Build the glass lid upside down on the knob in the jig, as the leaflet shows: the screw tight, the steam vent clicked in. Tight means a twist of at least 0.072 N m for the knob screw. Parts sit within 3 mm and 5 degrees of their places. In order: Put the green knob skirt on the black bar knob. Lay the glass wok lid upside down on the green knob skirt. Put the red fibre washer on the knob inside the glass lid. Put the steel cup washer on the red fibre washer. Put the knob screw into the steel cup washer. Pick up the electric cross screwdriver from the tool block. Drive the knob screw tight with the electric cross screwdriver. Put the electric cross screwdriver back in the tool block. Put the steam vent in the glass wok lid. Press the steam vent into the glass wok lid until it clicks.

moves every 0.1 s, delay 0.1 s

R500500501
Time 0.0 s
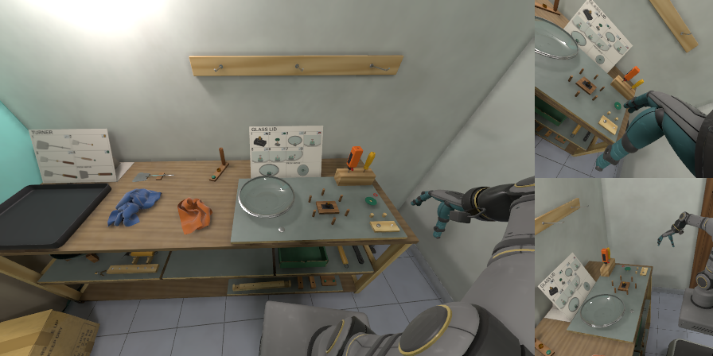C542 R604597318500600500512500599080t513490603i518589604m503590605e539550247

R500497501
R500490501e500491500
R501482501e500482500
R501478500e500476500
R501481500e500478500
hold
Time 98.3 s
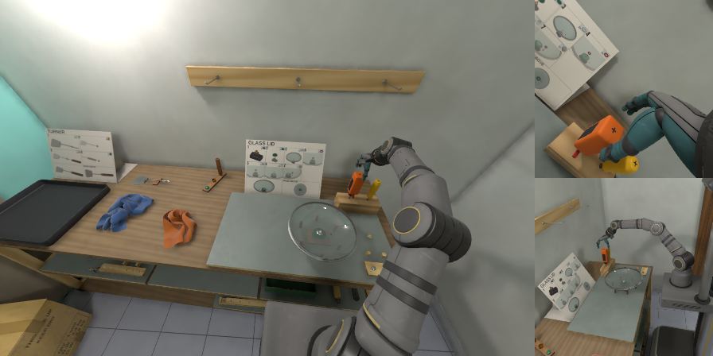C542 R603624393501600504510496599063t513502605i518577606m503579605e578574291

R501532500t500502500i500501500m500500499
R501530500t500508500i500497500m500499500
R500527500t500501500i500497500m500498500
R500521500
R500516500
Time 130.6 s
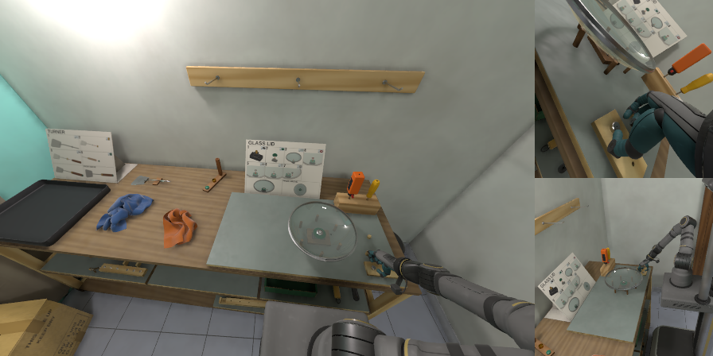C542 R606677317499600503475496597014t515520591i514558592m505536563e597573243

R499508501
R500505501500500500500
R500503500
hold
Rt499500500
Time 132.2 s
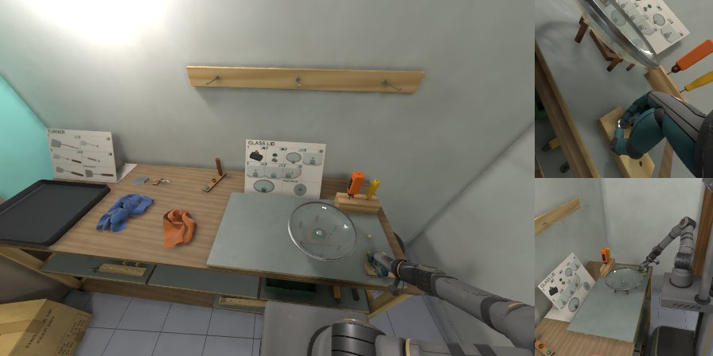C542 R606680317499600503475497597005t515525590i515549591m505537561e598574243

R500500501t501509497i501492496m500500497
Rm500500497
Ri502491496
Rt501509496m500500497
hold
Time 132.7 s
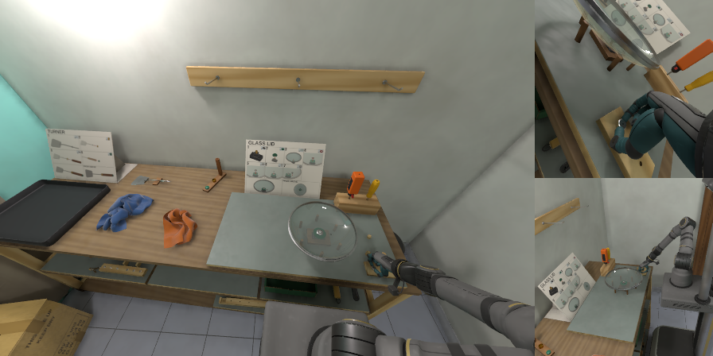C542 R606680317499600503475497597004t515526590i516549592m505537557e598574243

hold
Rm500500498
R500498501
R500496500
R500492500m500501499
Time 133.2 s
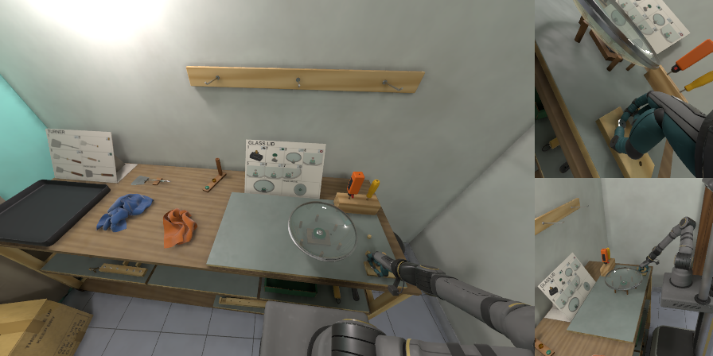C542 R606679317499600503475497597004t515526590i516549592m505537554e598574243

R500487500
R500477500
R500466501
R500451502
R497441504
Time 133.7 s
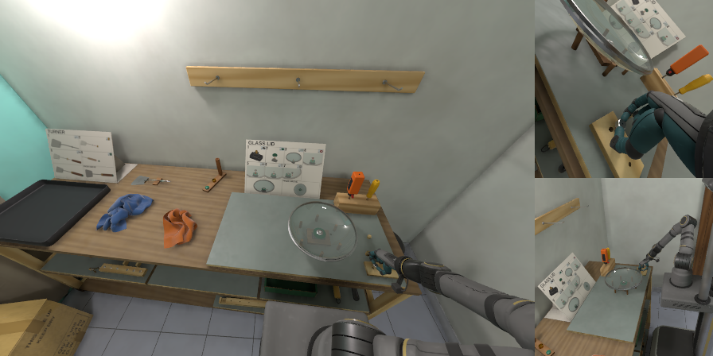C542 R606671317499600503475497597005t515526590i516549592m505538553e590566242

R486443513
R474452525
R462470537
R454485545
R450497549
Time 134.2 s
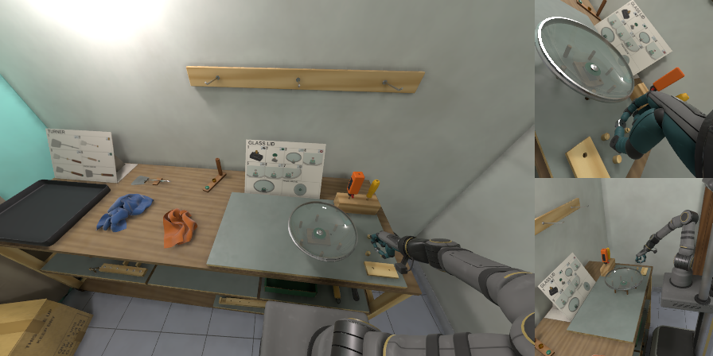C542 R597651325500600503475497597005t515526590i516549592m505538553e575555248

R449503549
R452515546
R457526542
R468535532
R478536522
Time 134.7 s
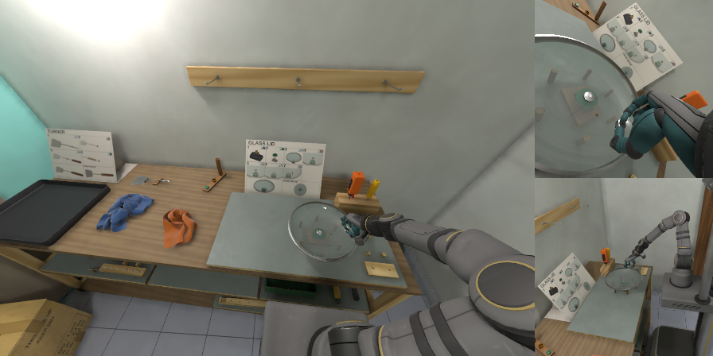C542 R577656344499600503475497597005t515526590i516549592m505538553e579559262

R488530513
R492522508
R496513504
hold
hold
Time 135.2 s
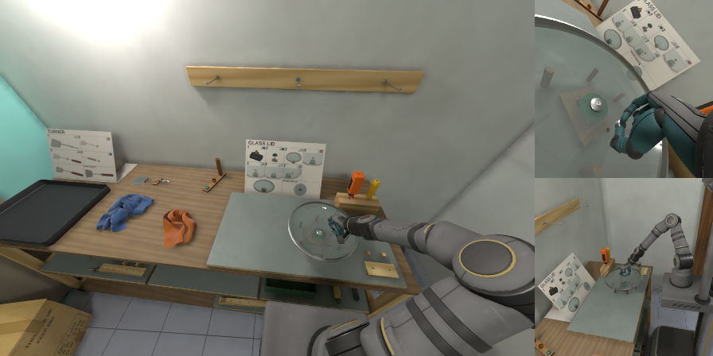C542 R572666349499600503475497597004t515526590i516549592m505538553e585564268

hold
Rt502508497m500500499
hold
hold
hold
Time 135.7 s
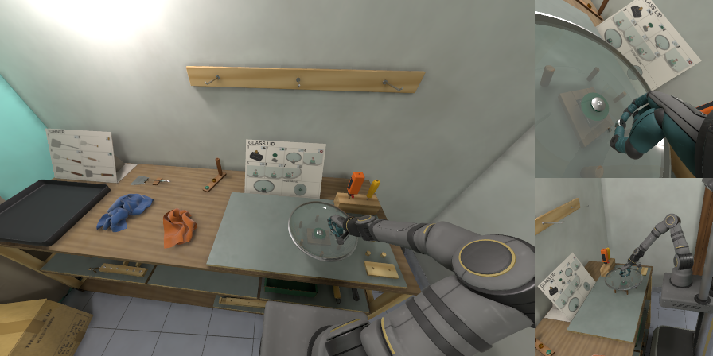C542 R572666349499600503475497597004t515526590i516549592m505538552e585564268

hold
R500504500
R500508500
R500510500
R500508500
R500506500
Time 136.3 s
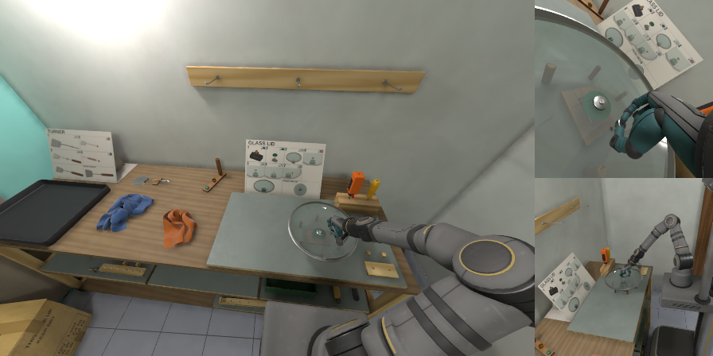C542 R572669349499600503475497597004t516526590i516549592m505538552e587566269

R500504500
R500504501
R500503501
R501503500
R501503500
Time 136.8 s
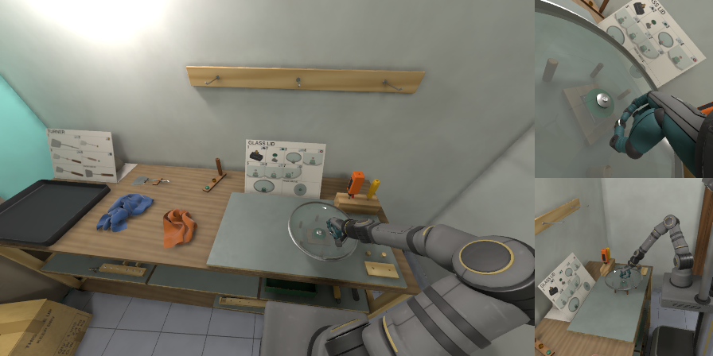C542 R572671349499600503475497597004t516526590i516549592m505538552e588568270

hold
hold
hold
hold
R500501500
R500502500t502513494i502487491m500500501
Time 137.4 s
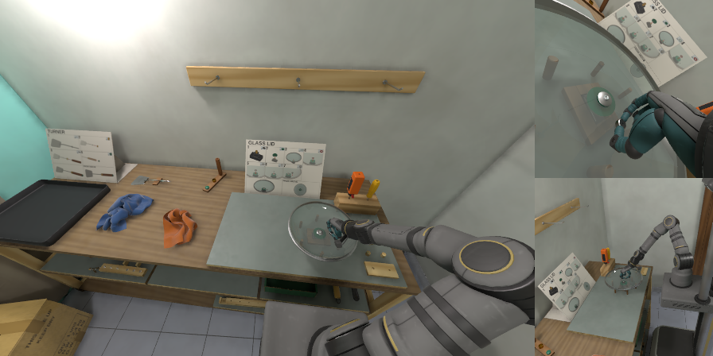C542 R572671349499600503475497597004t516526590i516549592m505538552e589568270

R500503500t503517492i503484488
R500503500
R500503500t502518491i504483488
R500504500i504483489
R500505500t501518492m500500499
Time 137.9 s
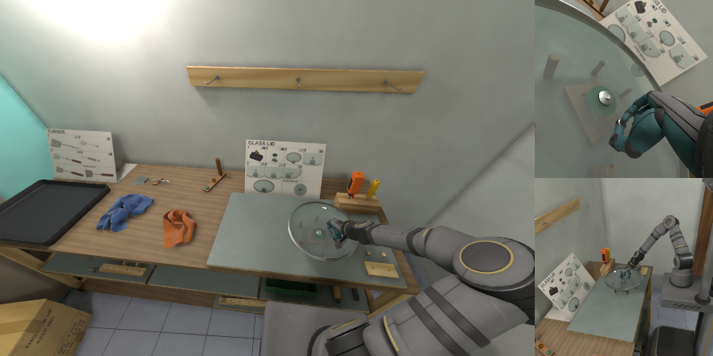C542 R572672349499600503475497597004t517527590i515549591m505538553e590569270

R500505500
R500506500
R500507500
hold
hold
hold
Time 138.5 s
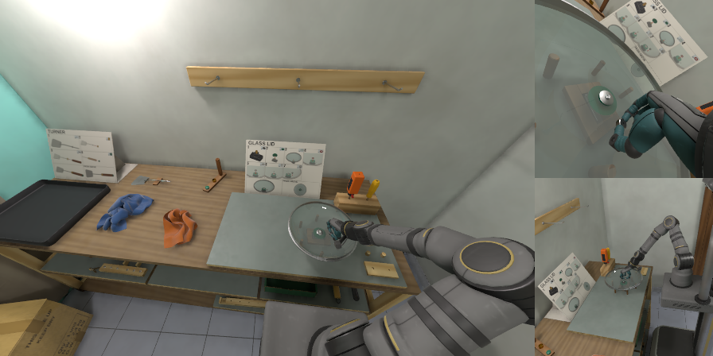C542 R572673349499600504475496597004t516527589i515549591m505538552e590569271

R500507500
R500508500
hold
R500509500
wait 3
R500510500
R500510500498500500500
R500509500
R500508500
R500507500
hold
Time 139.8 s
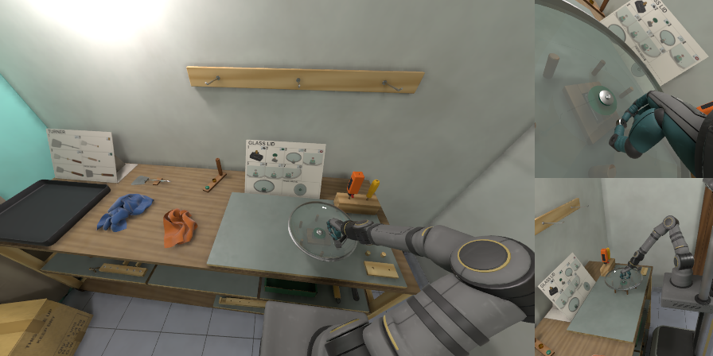C542 R564670352499600503476497597004t517527589i515549590m505538552e581566274

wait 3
R500505500
R500503500
R500501500
R500500500t500514494i503487493
Rt500505498i501495498
Rt500499500i500500499
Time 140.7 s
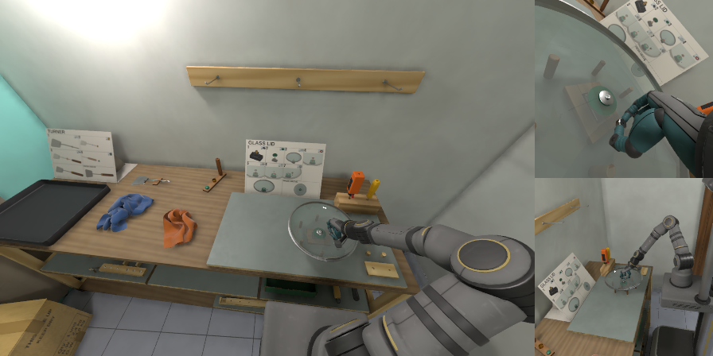C542 R572672349499600502475497597004t516527590i515549591m505538552e589568271

Rt500498500i500501499
Rt500498500i500502500
Rt500497501i500502500
Rt500496501i500503500
hold
Rt500497500
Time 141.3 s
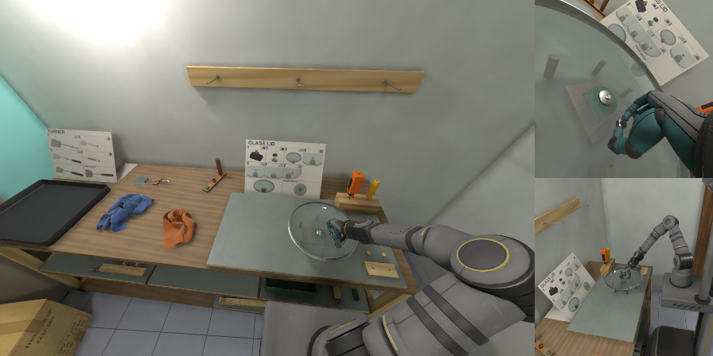C542 R572672349499600502475498597010t516523590i515553591m505538552e589568271

Rt500497499
hold
R500498500
R500497500
R500497500t499500500
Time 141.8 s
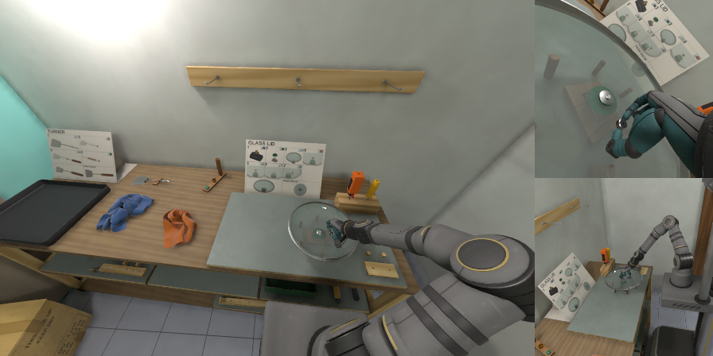C542 R572672349499600502475498597013t516520589i515553591m505538552e588568271

R500498501t499502501i499503500m500499504
Rt499503501m500499505
Rt499502501i499502501m500500505
Ri500501501m500500505
Rm500500505
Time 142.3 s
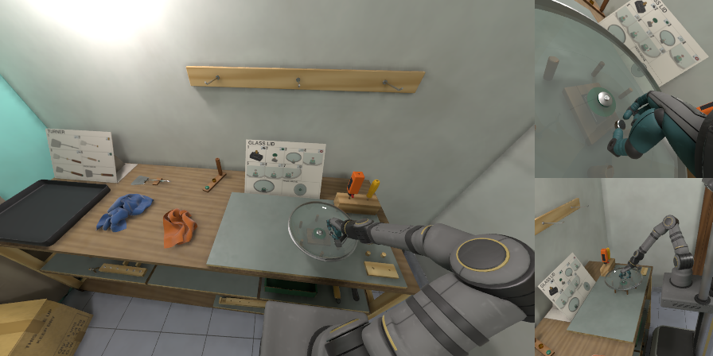C542 R572671349499600502475498597012t515522590i514556591m505537557e588568271

hold
hold
Rt500505500i501495500m500500501
R501499500
Ri500495500
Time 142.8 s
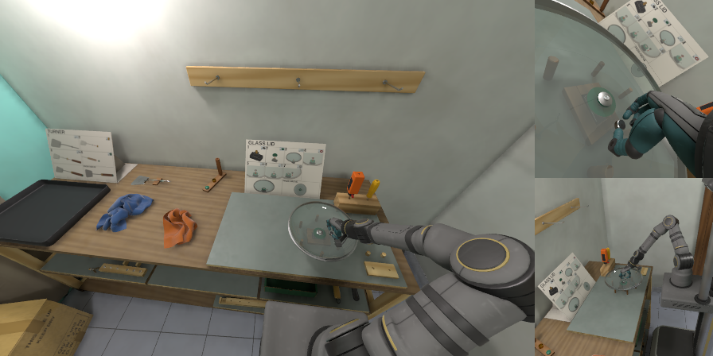C542 R572671349499600502475498597009t515524590i515554592m505537562e588568270

Rt499498500i500495500
Ri500495500
Rt500501499i501497499
Rt501510496i502492495m500500498
R500500500t502517492i503487490m500500497
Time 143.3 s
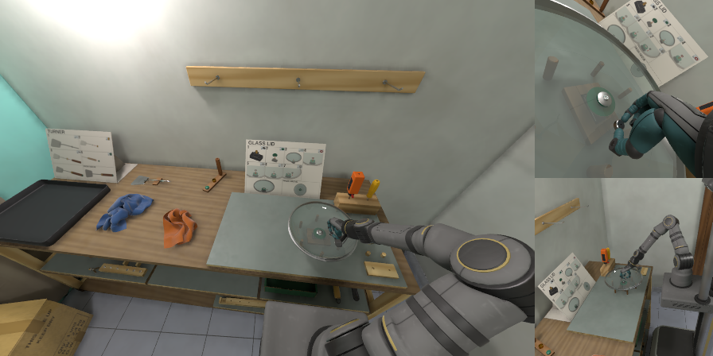C542 R572671349499600502475498597006t514524590i515549592m505536562e588567270

R500501500t502517491i503485489
Rt502518491i503483489m500500497
R500502500
R500503500m500500497
R500505500
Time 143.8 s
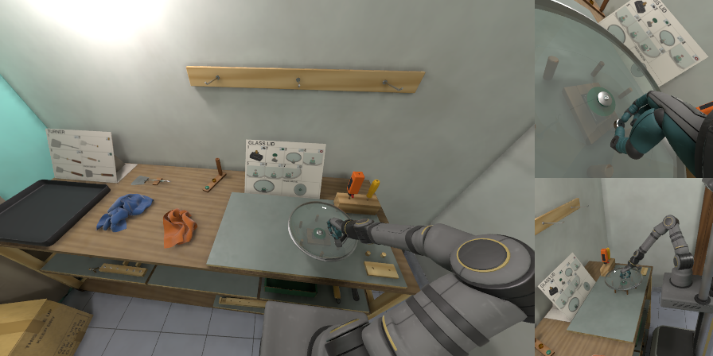C542 R572671349499600502475498597004t514526590i515549592m505537557e588568271

R500506500
R500507500m500500498
hold
R500507500
Rm500501498
hold
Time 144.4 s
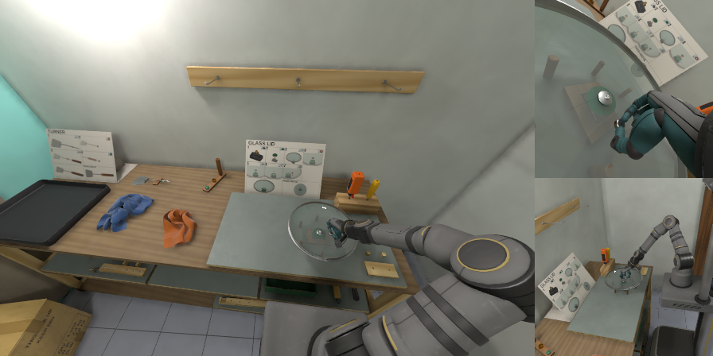C542 R572672349499600503475497597004t514526590i516549591m506537554e589568271

hold
R500504500
R500502500
R500501500
R500499500
hold
R500499500
Rt502514493i503486491m500500499
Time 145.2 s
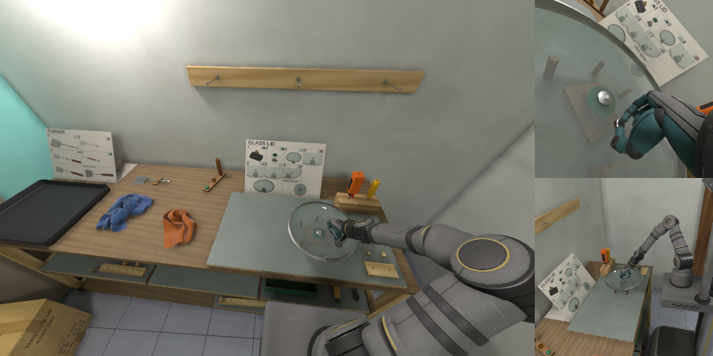C542 R572671349499600502475498597004t514526590i515549592m506538553e588568270

Rt502512494i502487492
Rt502510495i502489493
Rt502508497i502491495
Rt501510496i500490494
Rt501511495i499489493
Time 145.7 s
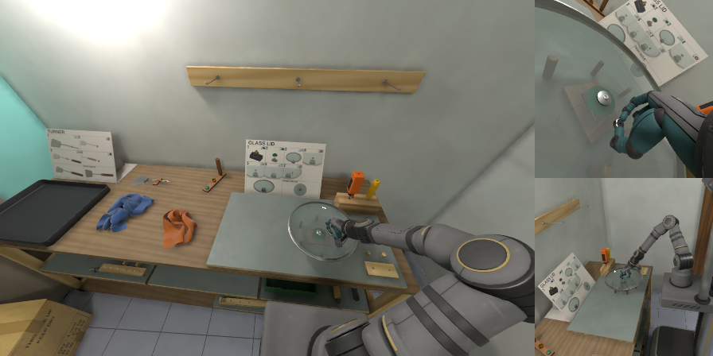C542 R572671349499600502475498597004t514526591i517549592m506538552e588568270

Rt502512494i501488492
hold
Rt502506497i502493496
Rt499500500i501500500
Rt500499500i501501500
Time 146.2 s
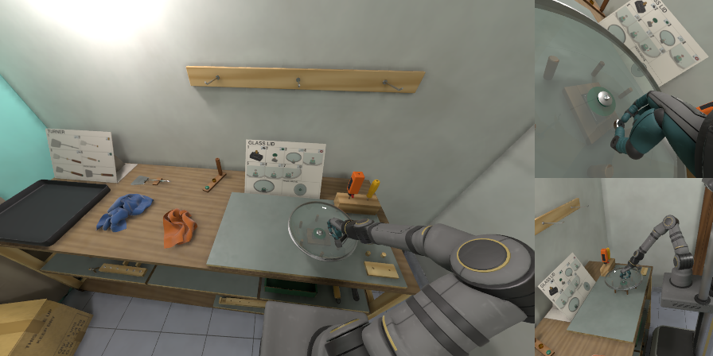C542 R572671349499600502475498597005t514526590i516549592m506538552e588568270

Rt499498500i500502500
Rt500497500i500502500
Rt500497500i500503500
Rt500496500i499506500m500499504
Rt500499500i499505499m500499505
Rm500500506
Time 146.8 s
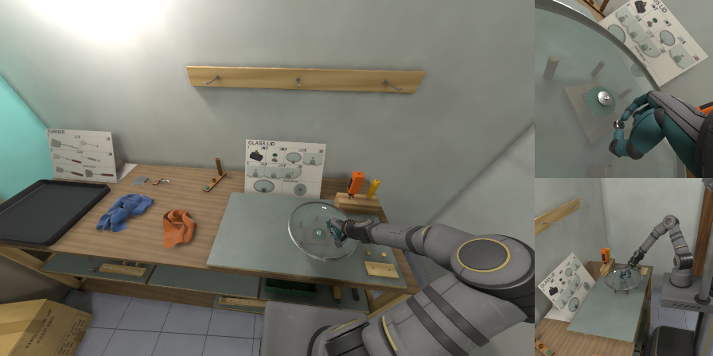C542 R572671349499600502475498597012t514521591i515555592m506537554e588568270

Rm500500505
Rt501501500m500500505
hold
hold
hold
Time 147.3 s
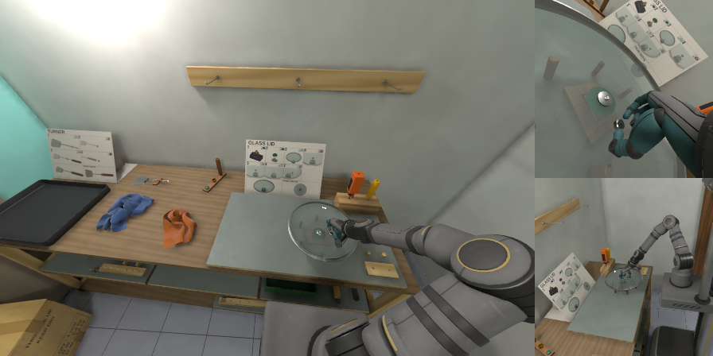C542 R572671349499600502475498597012t514522591i515557591m506537562e588568270

R500487501m500500501
R500473500
R501455499
R503444496
R508439488
R514442478e447471467
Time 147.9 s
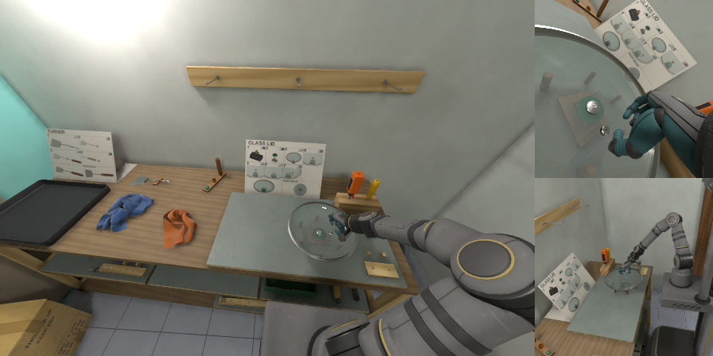C542 R573656348500600503475497597012t514522591i515557591m506537562e575557263

R521452465e440475471
R526463456
R527473454
R526478458
R520482467
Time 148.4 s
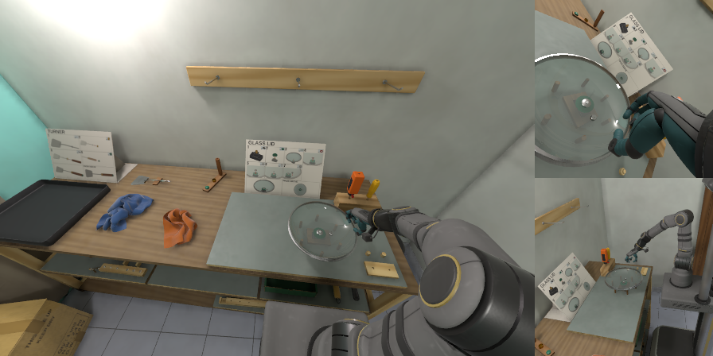C542 R582638333500600502476498597012t514522591i515557591m506537563e546549260

R516485475
R510491484
hold
hold
hold
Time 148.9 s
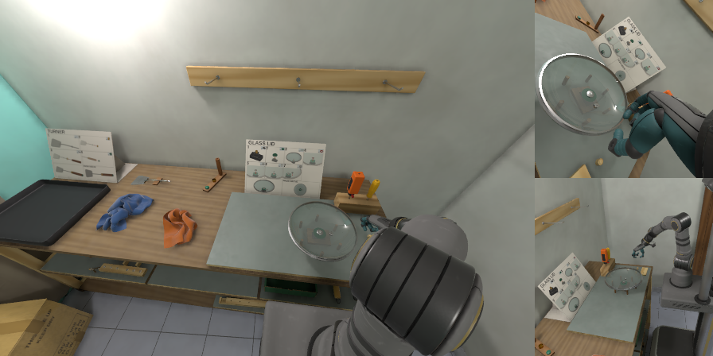C542 R587634325499600502475497597012t514522591i515557591m506537563e539550262

hold
hold
hold
hold
hold
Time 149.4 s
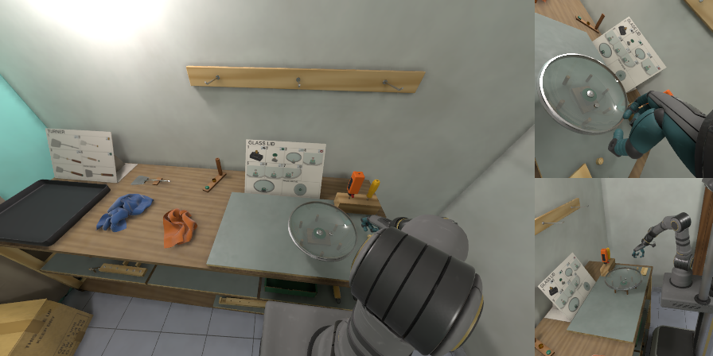C542 R587634324499600502475498597012t514522591i515557591m506537563e539550262

hold
hold
hold
hold
hold
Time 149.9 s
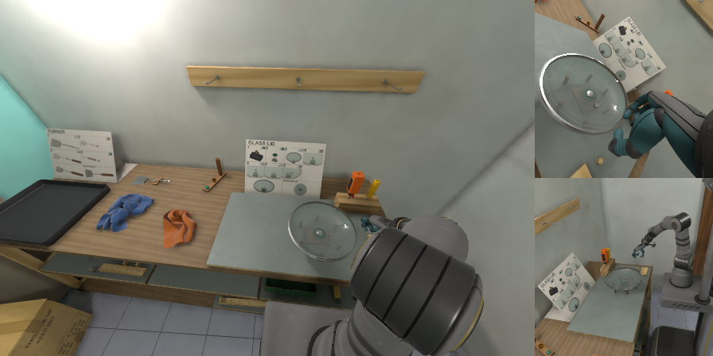C542 R587634324499600502475498597012t514522591i515557591m506537563e539550262

done
